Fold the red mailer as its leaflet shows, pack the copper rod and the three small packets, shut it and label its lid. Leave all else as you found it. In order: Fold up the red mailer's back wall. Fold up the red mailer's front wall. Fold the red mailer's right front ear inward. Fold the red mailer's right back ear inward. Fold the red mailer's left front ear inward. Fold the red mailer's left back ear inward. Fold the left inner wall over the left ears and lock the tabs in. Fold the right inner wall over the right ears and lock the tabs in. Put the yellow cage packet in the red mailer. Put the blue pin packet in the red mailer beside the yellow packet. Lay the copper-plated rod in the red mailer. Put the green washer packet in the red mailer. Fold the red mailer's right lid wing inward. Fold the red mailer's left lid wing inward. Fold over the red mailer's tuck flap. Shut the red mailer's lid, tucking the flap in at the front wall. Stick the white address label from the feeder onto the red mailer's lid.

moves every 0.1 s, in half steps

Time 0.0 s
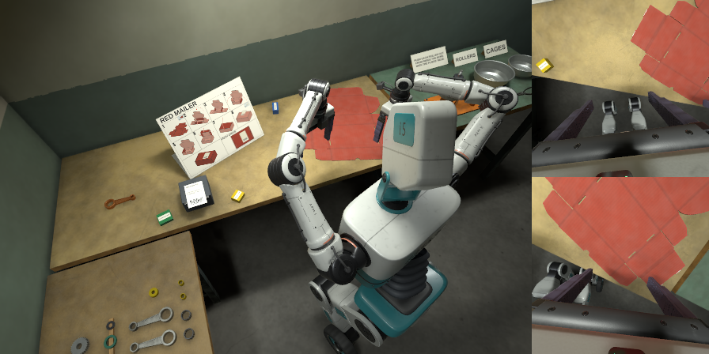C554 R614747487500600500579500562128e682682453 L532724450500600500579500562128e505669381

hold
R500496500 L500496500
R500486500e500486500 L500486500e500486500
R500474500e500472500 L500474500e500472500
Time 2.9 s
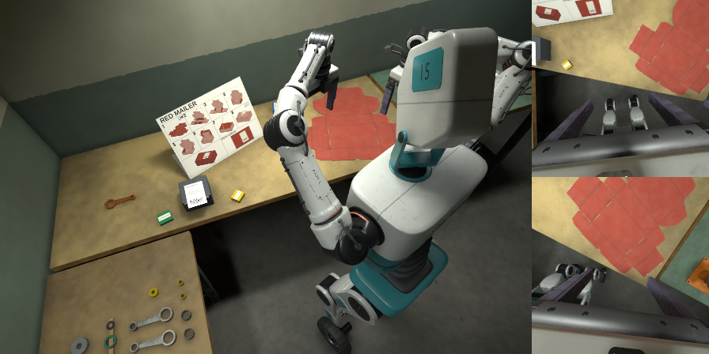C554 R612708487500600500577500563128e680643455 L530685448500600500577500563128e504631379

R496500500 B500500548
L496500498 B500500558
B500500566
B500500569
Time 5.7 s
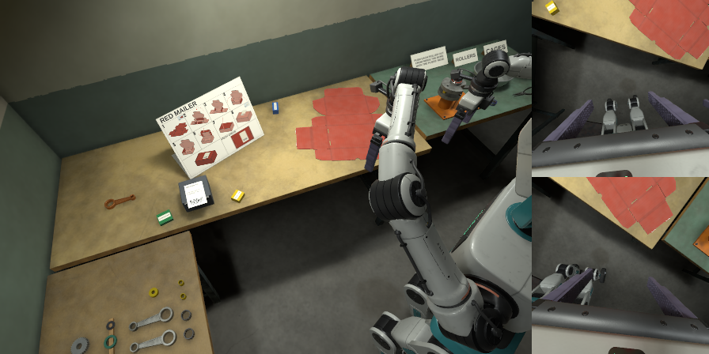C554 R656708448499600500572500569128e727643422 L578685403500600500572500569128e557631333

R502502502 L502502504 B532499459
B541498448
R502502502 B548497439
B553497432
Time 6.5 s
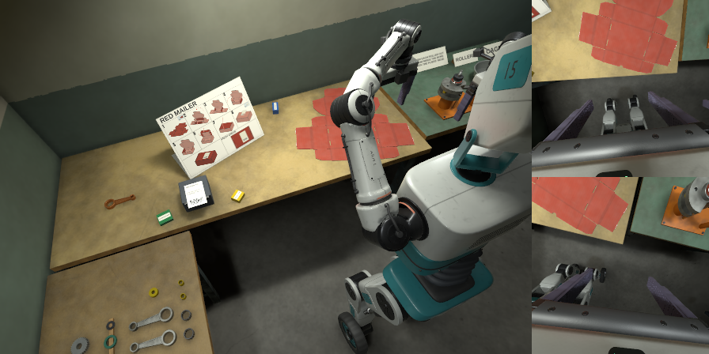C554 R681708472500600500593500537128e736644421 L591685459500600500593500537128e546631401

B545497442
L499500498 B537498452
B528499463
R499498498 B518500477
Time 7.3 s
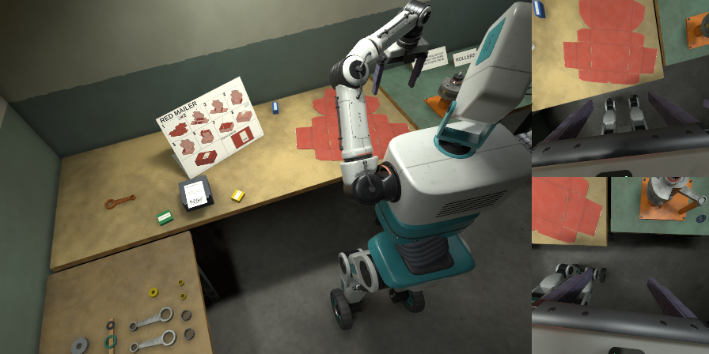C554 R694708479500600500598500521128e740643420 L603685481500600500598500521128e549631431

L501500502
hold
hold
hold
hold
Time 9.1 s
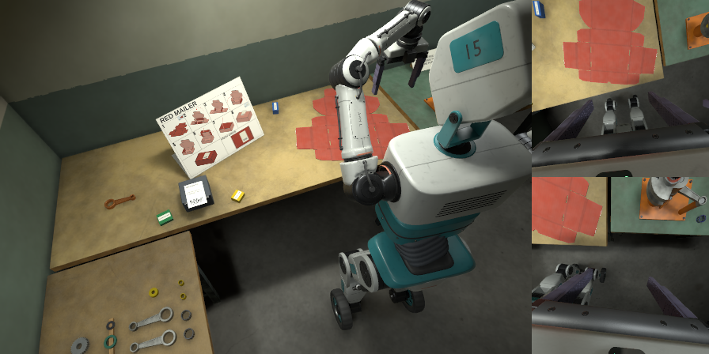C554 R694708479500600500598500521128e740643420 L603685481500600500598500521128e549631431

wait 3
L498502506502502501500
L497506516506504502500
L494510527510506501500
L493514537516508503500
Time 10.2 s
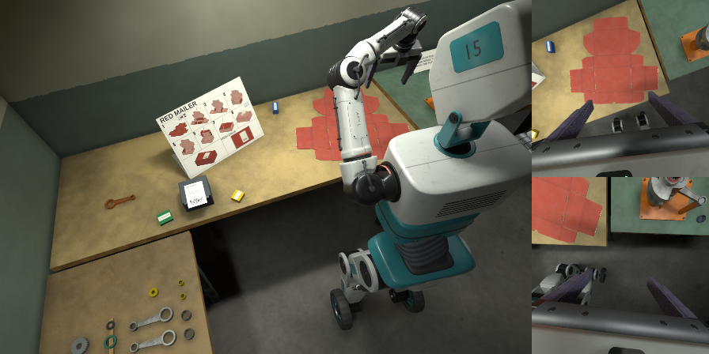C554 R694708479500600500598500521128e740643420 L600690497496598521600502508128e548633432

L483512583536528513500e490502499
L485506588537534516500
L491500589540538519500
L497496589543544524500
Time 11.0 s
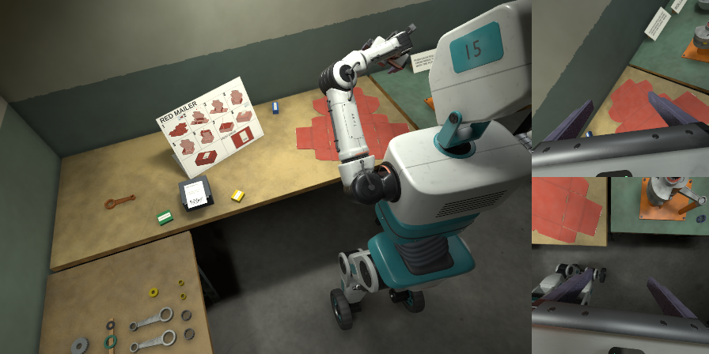C554 R694708479500600500598500521128e740643420 L600689534502567575578545458128e542637434

L560490537545572543500
L575498515545578545500e482508503
L581506496543578545500
L572498485542572540500
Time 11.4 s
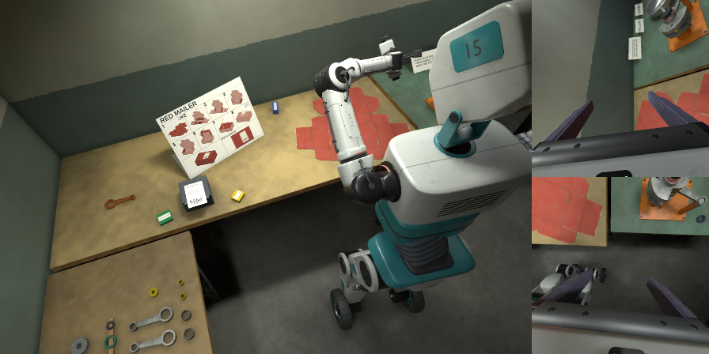C554 R694708479500600500598500521128e740643420 L615688538530545584528580448128e539639435

L552476487542562532500
L537452488546556529500
L532440485551558532500
L527444475555558540500
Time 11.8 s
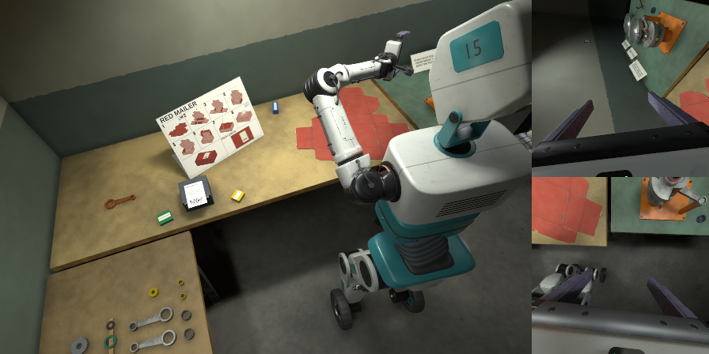C554 R694708479500600500598500521128e740643420 L625680534558528577486596476128e531643435

L520456464559558546500
L509474457559558552500
L495496455558556556500e468510488
L481518454555552559500e468514490
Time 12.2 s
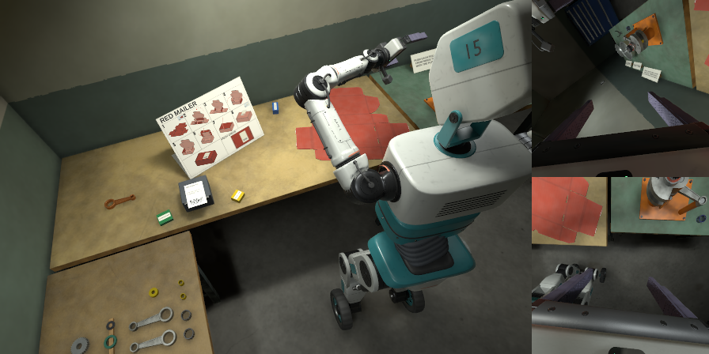C554 R694708479500600500598500521128e740643420 L627674526578524558451581531128e524645432

L462538459552548562500e468516490
L446552466549544563500e468514488
L431562472543542564500e472514489
L418568481538540566500e474514488
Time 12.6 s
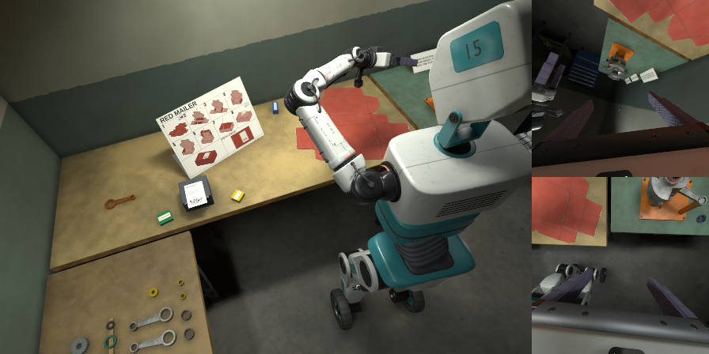C554 R694708479500600500598500521128e740643420 L616685518579544543441534573128e517648430

L404572487532536566500e476512488
L392572491526532565500e476512488
L382566497523528562500e478510489
L377560499519524560500e481508488
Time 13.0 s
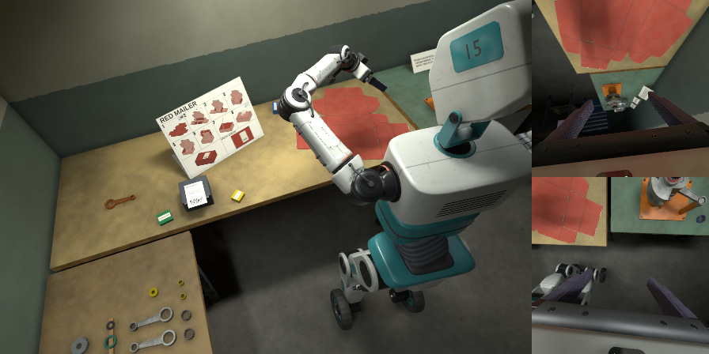C554 R694708479500600500598500521128e740643420 L593700516561570538456490589128e511651427

L375552499513522559500e483506488
L377544499508518555500e486506491
L381536499505514550500e486506491
L385528498503512545500e488506492
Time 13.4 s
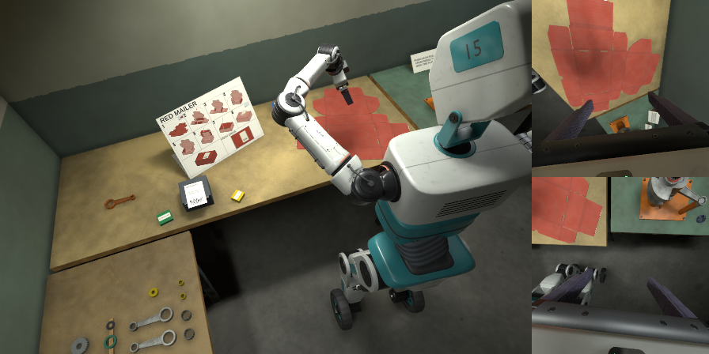C554 R694708479500600500598500521128e740643420 L565710516534586537479469592128e507653424

L392520496500510542500e492504493
L403516495499508537500e492504493
L418510495499506531500e492504493
L430506495499504525500e494502494
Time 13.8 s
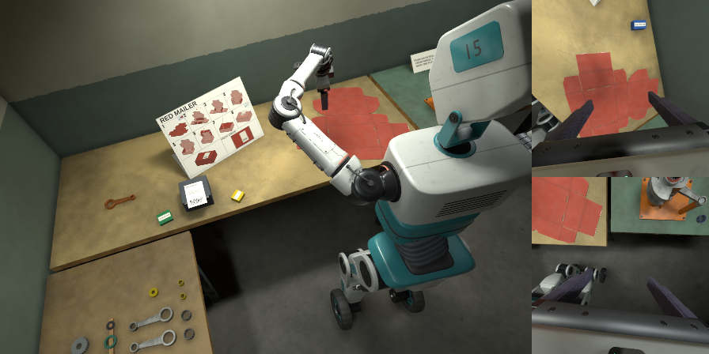C554 R694708479500600500598500521128e740643420 L544713515512593536494465593128e505654422

L443504495498502520500e495502496
L458502495497502516500e497502497
L474500496499500510500e498502499
L488500498500500506500
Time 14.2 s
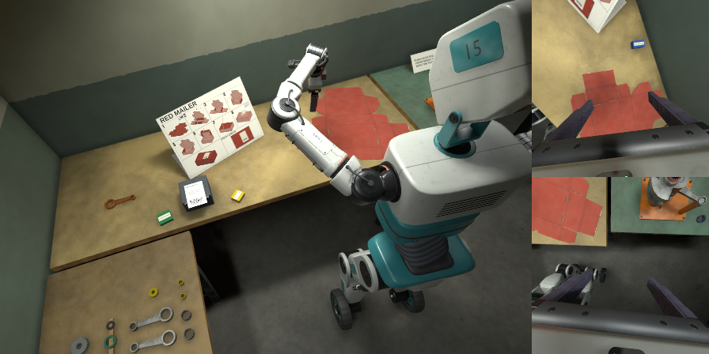C554 R694708479500600500598500521128e740643420 L534714514501594534500466594128e504655422

L498500499499500502500
L500500500
hold
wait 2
R499502504502500501500
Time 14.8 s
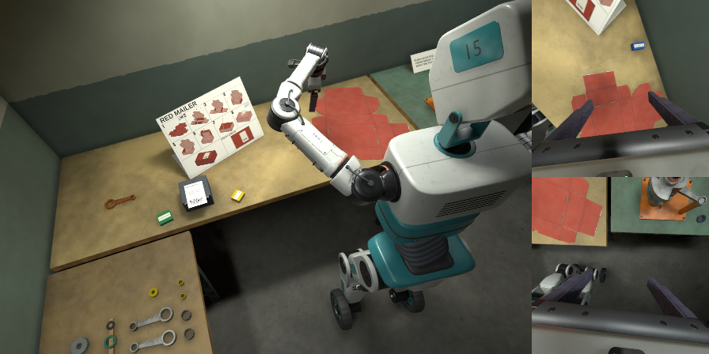C554 R694708479500600500598500521128e740643420 L534714514500594534500466594128e504655422

R499502510504498501500
R499504516507494504500e506506495
R499506525513492506500e507508492
R497506530517490507500e509512490
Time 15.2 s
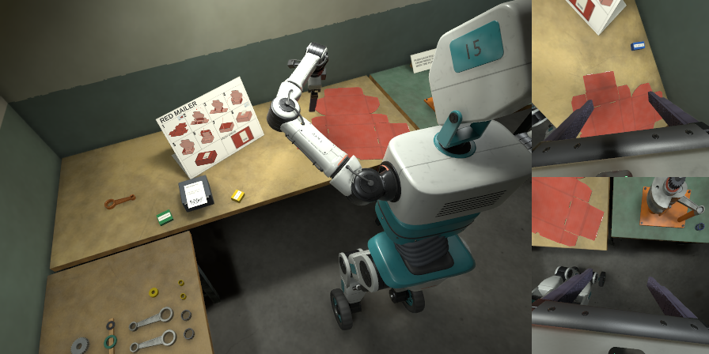C554 R693709482498600504597501524128e741644419 L534714514500594534500466594128e504655422

R496506539518488510500e511516491
R497506545522486509500e511518491
R494504553526484510500e512520489
R490502558531482509500e514524488
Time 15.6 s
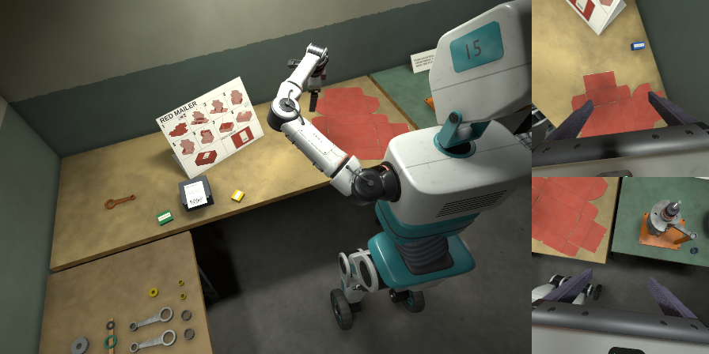C554 R693710491490598519594503534128e743648417 L534714514500594534500466594128e504655422

R489498563535478509500e514524488
R487494567537476507500e516530488
R484488571542474507500e518538491
R480482571546472506500e516538490
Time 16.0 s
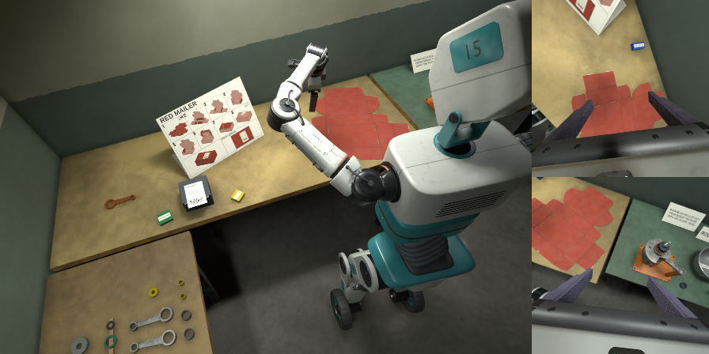C554 R690709507477587544585496552128e747654415 L534714514500594534500466594128e504655422

R474472571551468503500e516538490
R466464569556466503500e514544494
R459456565559466499500e513548498
R453446557564466497500e511548499
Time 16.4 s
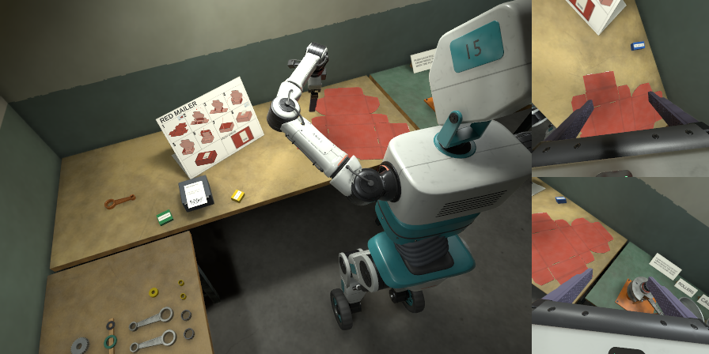C554 R684703520463567565572477565128e750664414 L534714514500594534500466594128e504655422

R445434548568466496500e508544502
R439422540573466493500e506548508
R438410531581468488500e500548519
R438396523591470482500e499550525
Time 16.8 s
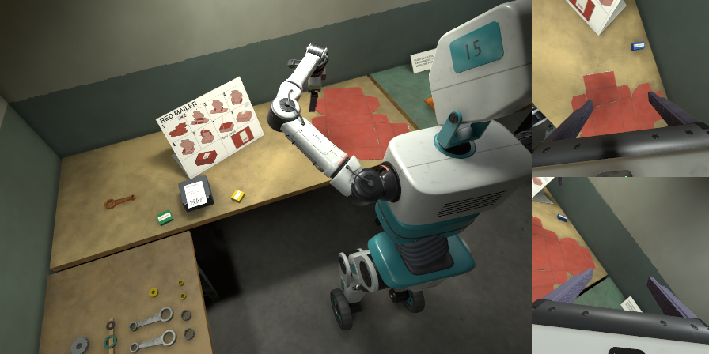C554 R670685531445524580550434555128e751675416 L534714514500594534500466594128e504655422

R443392514595474477500e494556532
R450400505592482472500e490554539
R451412497589488469500
R442424486588488467500
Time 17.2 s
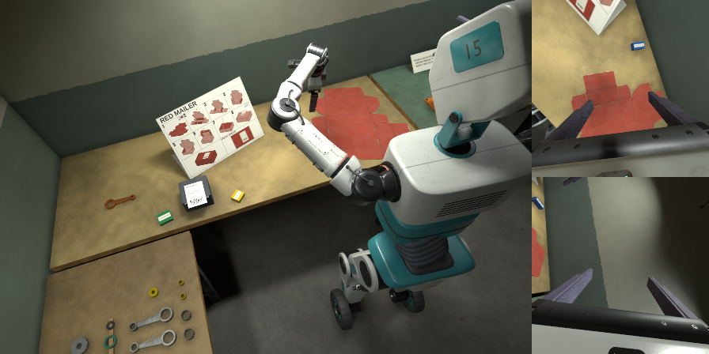C554 R658663532433483573527404502128e748686424 L534714514500594534500466594128e504655422

R429440472585488463500
R417454457585486462500
R406468446585486462500
R395486434588482460500
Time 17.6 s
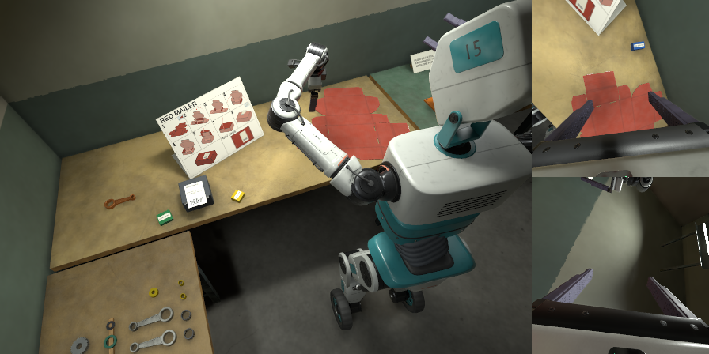C554 R640653523419464546504418443128e742691435 L534714514500594534500466594128e504655422

R392506424588480458500
R391526418586478458500e463498553
R396546417585476455500e461486553
R403564422585474455500e459478552
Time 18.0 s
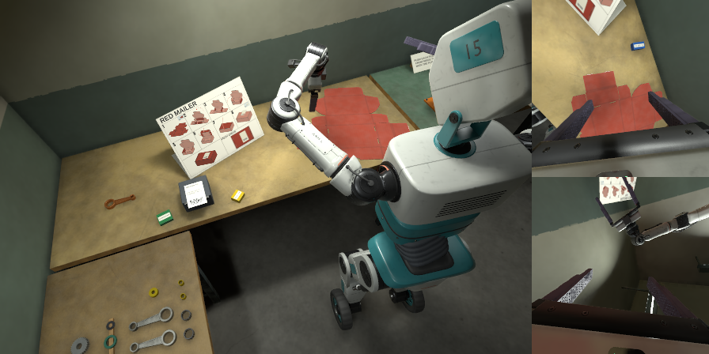C554 R619656508405471514497464407128e734691448 L534714514500594534500466594128e504654422

R415582430584472453500e455474551
R429596438582470452500e457470545
R446606452578470451500e455460543
R466612468576468450500e457456537
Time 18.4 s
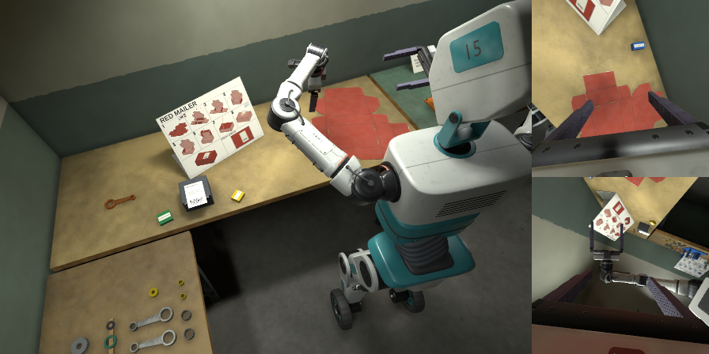C554 R600678492402512482521530407128e724685458 L534714514500594534500466594128e504655422

R483612486572468449500
R501608504569470448500
R517598520565472447500
R531586535560472448500e461450519
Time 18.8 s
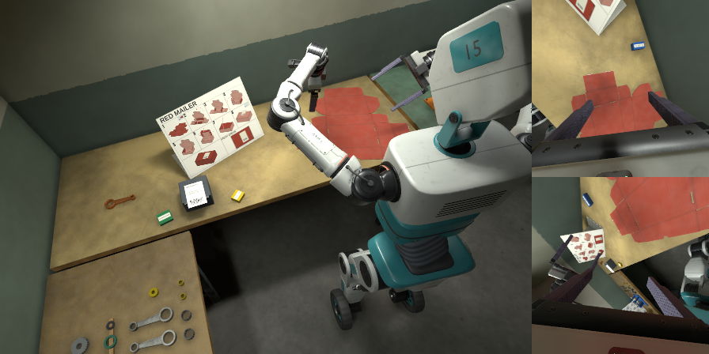C554 R600701492421558480557557441128e714676464 L534714514500594534500466594128e504655422

R540572546556474448500e462444513
R548556555551478449500
R554538561548480452500
R558522564543482455500
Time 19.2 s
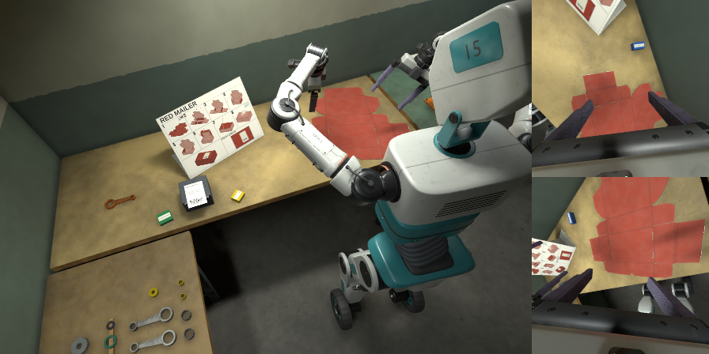C554 R608713502448585495583549472128e706665467 L534714514500594534500466594128e504655422

R558510564539486456500
R555498559534488458500
R552488554530490463500
R548484548527492468500
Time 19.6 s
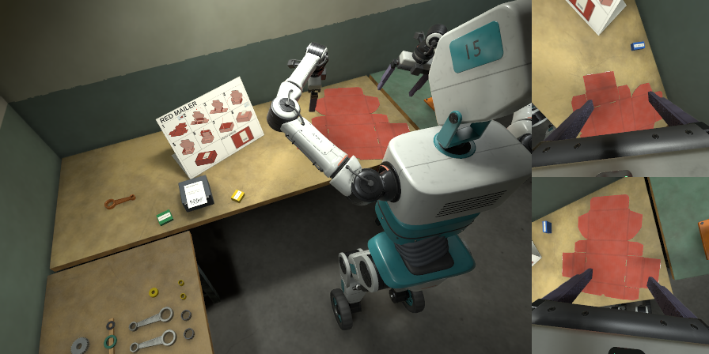C554 R621714515477596516597525493128e701658467 L534714514500594534500466594128e504655422

R541482542522494471500
R533480535518496476500
R525482527514498481500
R519486519510500486500
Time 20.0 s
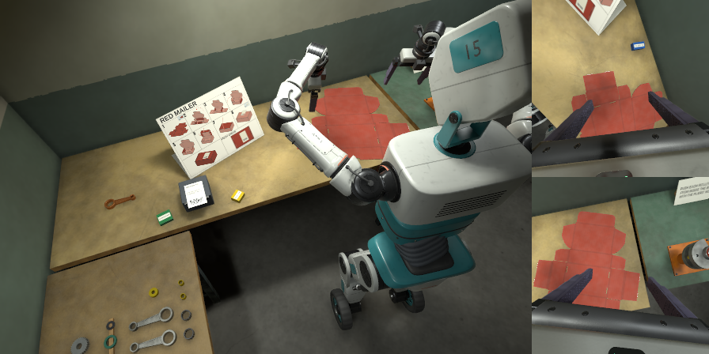C554 R630710524496595531600504499128e697653467 L534714514500594534500466594128e504655422

R513490512507500492500
hold
R502500501501500498500
R500500500
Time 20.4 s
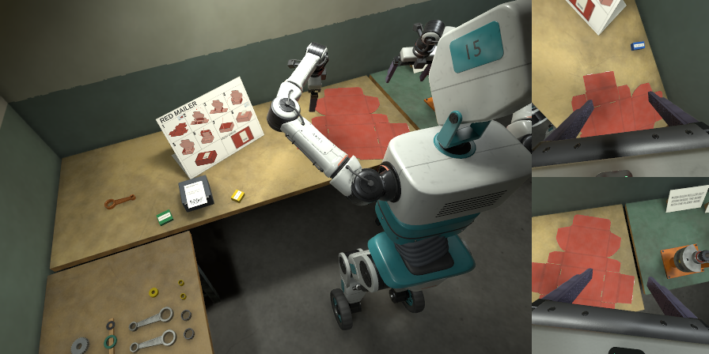C554 R631709526500594534600500500128e697652467 L534714514500594534500466594128e504655422

hold
hold
R503520503 L500518508
R510548507 L498544520
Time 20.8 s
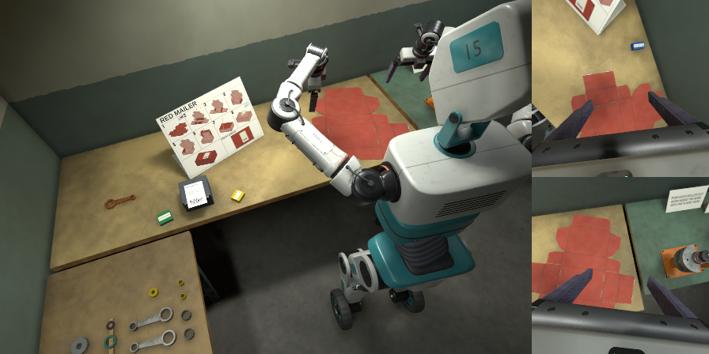C554 R631709526500594534600500500128e697653467 L534714514500594534500466594128e504655422

R517580514 L496570532
R521598515e519538506 L495588542
R522606515e517538505 L494598546
R522608517500500500460 L492598546502500501460
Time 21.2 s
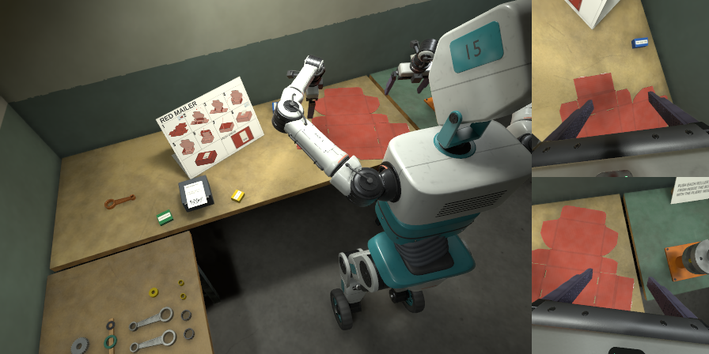C554 R636730529500594534600500500128e700661468 L533733523500594534500466594128e508664429

R522608517500500500460 L494596546502500501460
R522608517500500500460 L494598546500500500460
R521600515 L496592539500500500460
R513590512502500501460 L497584529502500501460
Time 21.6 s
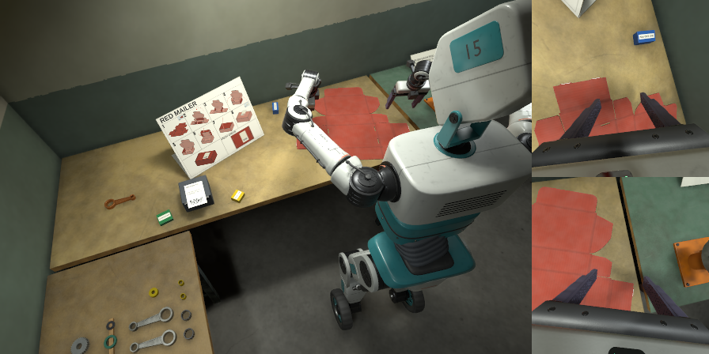C554 R640751533501594534600499499107e701672470 L532752531500594533500467594092e516677437

R508572509502500501460 L497566518502500501460
R503554505500498500460 L499550510502500501460
R499532504500500500460 L501532504502500501460
R499514502500500500460 L499516502502500501475
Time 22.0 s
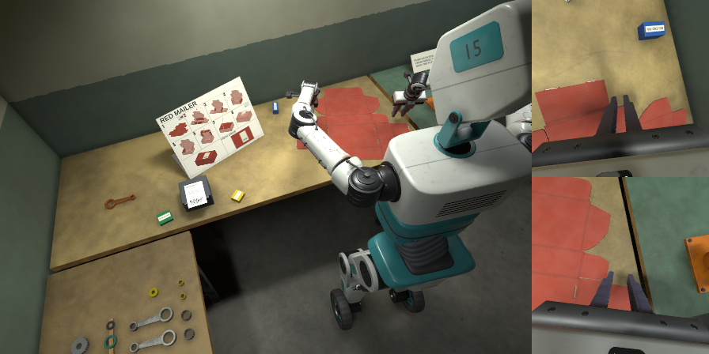C554 R641766535501594534600500500022e699678471 L531766535500594534500466594004e520684439

R500504500502500501478
hold
hold
hold
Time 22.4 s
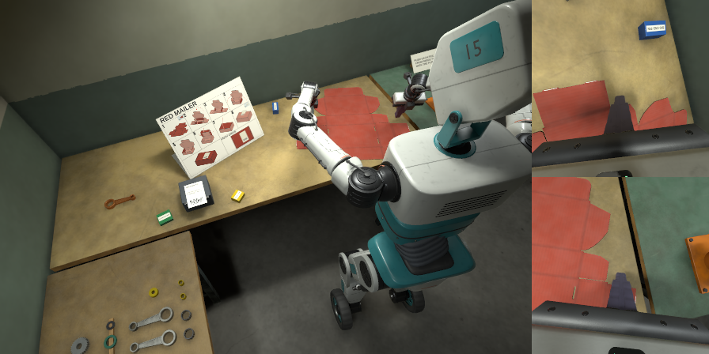C554 R641766535500594535600500500000e700679471 L531766535500594535500465594000e520685439

R500520500 L500522500
R501540498 L501542498
R501542496 L501540496
R499526496 L499524496
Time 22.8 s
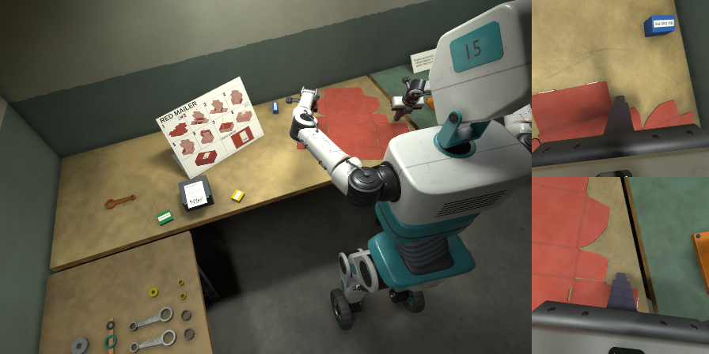C554 R641772534500594534600500500000e699682471 L531772534500594534500466594000e521688440

R499512489 L499512489
R498506485 L499506483
R497506482497498501500 L499504477498498499500
R496506486496494501500 L496504467498494499500
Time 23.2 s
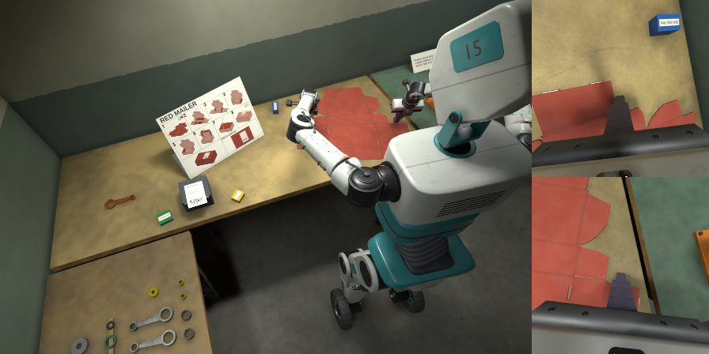C554 R641774533500593536600500500000e700682471 L531774532500594535500465594000e517687438

R492506485496488499500 L493504450498490499500e459474477
R484506483498484499500 L488504429498486499500e449462468
R479506479498482499500e500496500 L487504414498482499500e444464458
R477506480497480501500 L487504406498478499500
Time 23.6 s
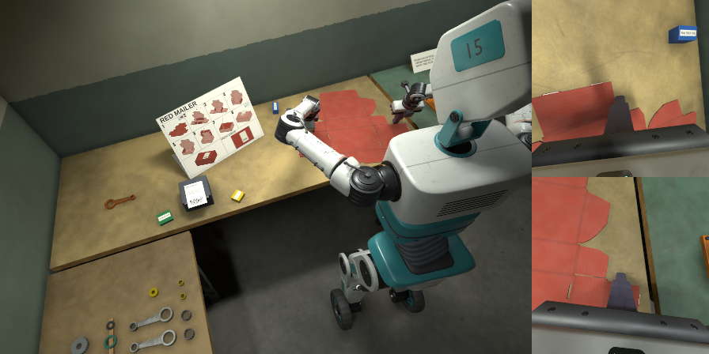C554 R639774531497594535599500510000e700681471 L529774518496593535490464593000e507680430

R474506477497478501500 L490504403496478499500
R472506477497478501500 L492504403496480501500
R473506479498480499500 L494504410496480501500
R473506479498482499500 L495504421496482499500
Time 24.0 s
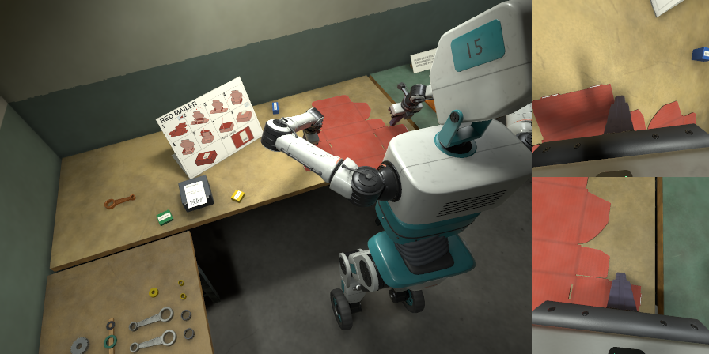C554 R635774527492594534597499525000e701681471 L528774498491594534476465590000e497676420

R478506483497486501500 L497504442496488499500
R483506486497490501500 L497504463496492499500
R487504494 L497502484
R490502499497498501500 L496500499
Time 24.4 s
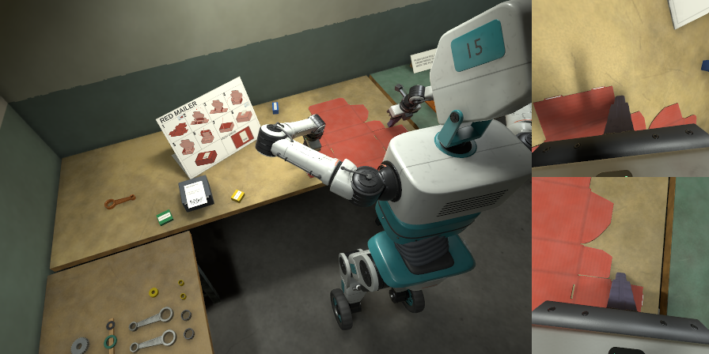C554 R632774526490594533595499532000e700681471 L527774490489594533470465589000e493675415

hold
L497500503499500502500
L499500504
hold
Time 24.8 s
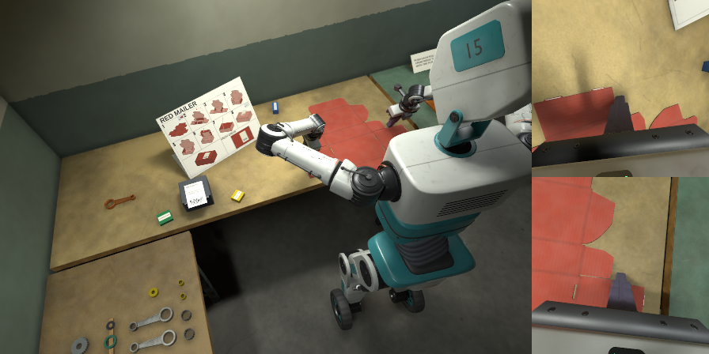C554 R631774525489594532595500532000e700681471 L527774490489594532470466589000e494675416

R496498501 L501498504
R495478496 L497488510501500498500
R493458489 L496478520501500496500
R483454466502500501500 L500480527499498483500
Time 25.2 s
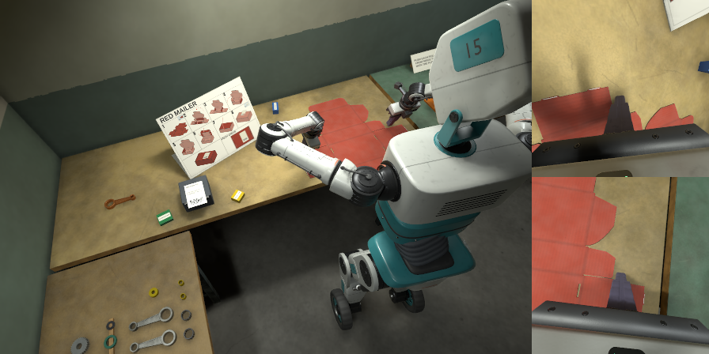C554 R630769524489594533595500532000e700679471 L526771492490594532469466589000e494675416

R470464441 L504486533499496468500
R461478423502500501500 L510496536499494456500
R455488415502500501540e482484505 L515500538500494446500
R455492410502500501540 L517502541501492442500
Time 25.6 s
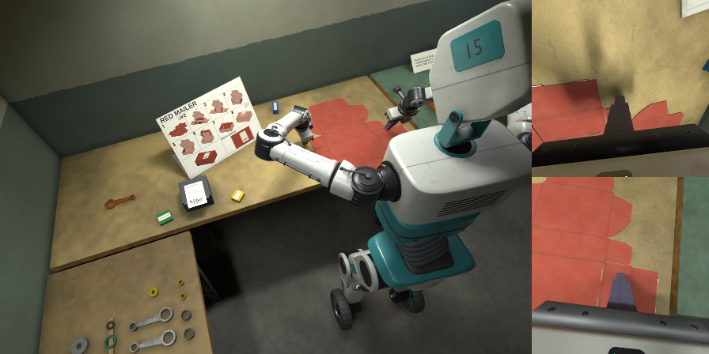C554 R622763509488593534595500532000e699675471 L529770500518593531457479588000e492680413

R453490410502500501540 L516498543502492440500
R453490410502500501540 L517496541502492440500
R454492410502500501540 L517496539501494442500
R454492410502500501540 L514496536501494448500
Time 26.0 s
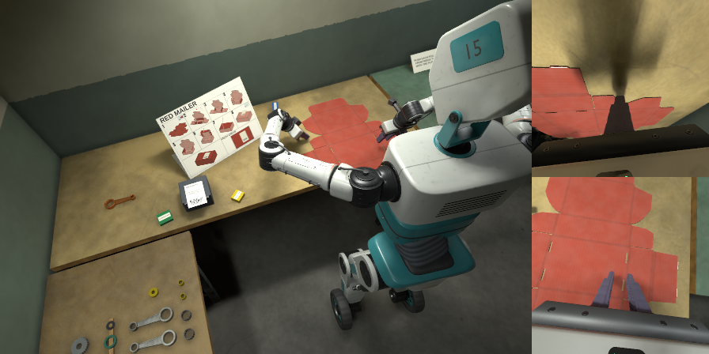C554 R612761489488592537595500532039e691674473 L532769509555576534447501585000e494694415

R453492410501500503540 L510496528502494459500
R453492410501500503540 L503498516501496477500
R454494412502500501540
R457502424502500501530
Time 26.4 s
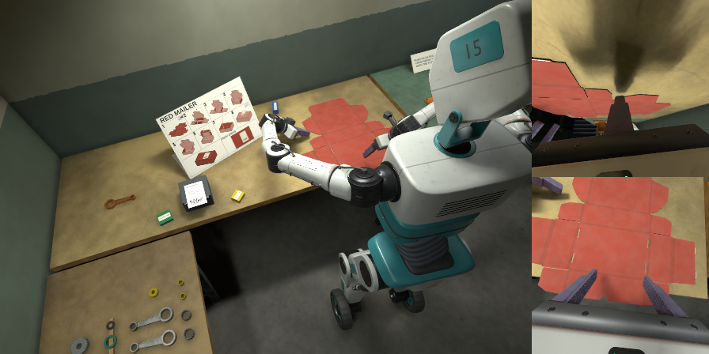C554 R603760472487592538595500532108e675675475 L533769512568564536446511583000e499701419

R458510434502500501500
R458518447504500501500
R461524457
R468522467502498501500
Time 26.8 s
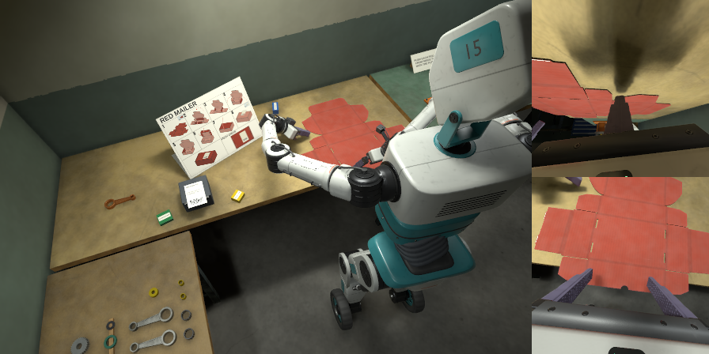C554 R593763457487590541595500532128e659679473 L533769512568564536446511583000e499701418

R476516476
R486510485501500503500
R494504494
hold
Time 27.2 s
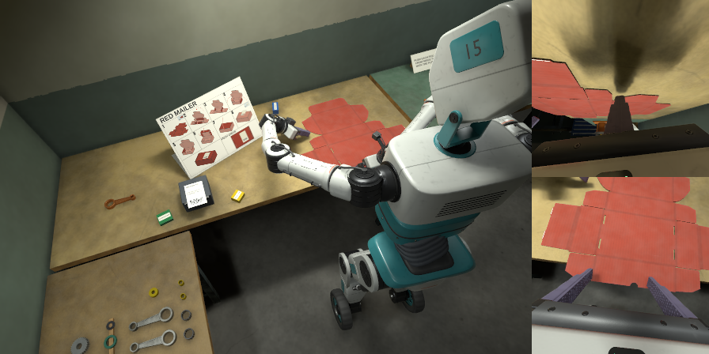C554 R589765453486590542595500532128e654682472 L533769512568564536446511583000e499701418

R500500500
hold
hold
R505514504 L502502501
R511528505 L506504502
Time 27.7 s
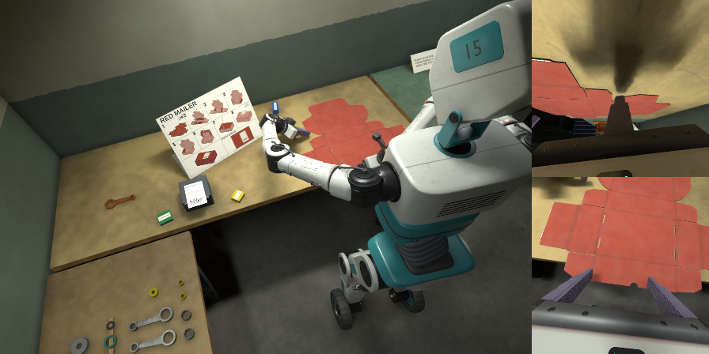C554 R590767454486590541595500532128e654682472 L533769513568564536446511583000e499701418

R513534506 L507508504
R511532505 L507508504
R507528504 L507508504
R503520503 L507506504
